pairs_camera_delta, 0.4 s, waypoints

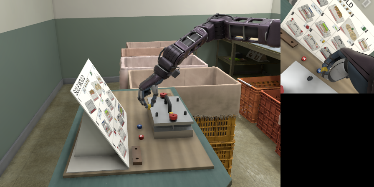R 32 41 971, 5 94 33, -100 7 -5, 7, tips 12 29 104, 20 49 105, 5 49 105, -8 36 47, -18 35 43. Base. Camera 483, -2 -94 -34

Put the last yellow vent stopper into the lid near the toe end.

position x=+59 y=-70 z=+130 rotation rx=-0.4 ry=-0.3 rz=+1.0 grip=-7 thumb thumb_x=+1 thumb_y=+10 thumb_z=-3 index index_x=-1 index_y=-7 index_z=-3 middle middle_x=+0 middle_y=-4 middle_z=-2 ring ring_x=+0 ring_y=+0 ring_z=+0 little little_x=+0 little_y=+0 little_z=+0 | base forward=+0 left=+0 turn_left=+0.0
